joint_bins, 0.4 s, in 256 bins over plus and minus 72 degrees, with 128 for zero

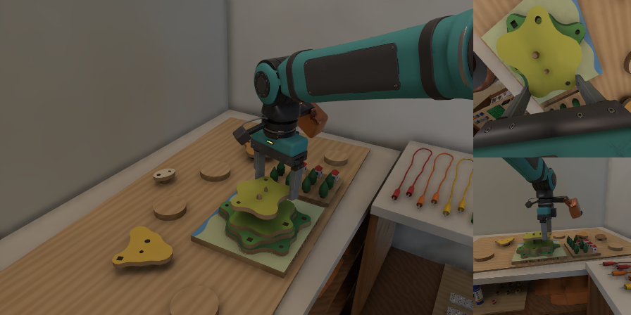R joints 4 7 103 0 70 78, 707 -44 57, 0 1 -100, 99 13 0, 85. Camera 184 407 503, 73 -49 -49, -56 -83 -1

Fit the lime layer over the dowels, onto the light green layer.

128 129 131 128 124 128 176
